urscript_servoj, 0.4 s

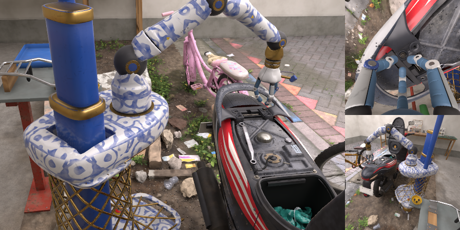R joints 36 49 6 77 -6 55 168, 534 -298 81, -1 1 -100, -96 29 1, 24, tips 0 -20 147, 17 10 146, -17 10 147. Torso joints 477. Base. Camera -696 -799 705, 68 55 -49, 64 -77 3
servoj([0.6310, 0.8567, 0.1129, 1.3361, -0.1028, 0.9632, 2.9334])
rq_move(212)
set_thumb([0.000, -0.020, 0.147])
set_index([0.017, 0.010, 0.146])
set_middle([-0.017, 0.010, 0.147])
set_torso([0.477])
set_base([0.000, 0.000, 0.0000])

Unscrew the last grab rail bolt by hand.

servoj([0.5990, 0.8843, 0.0543, 1.3464, -0.0514, 0.9214, 2.8972])
set_index([0.018, 0.010, 0.146])
set_base([0.000, 0.000, 0.0002])
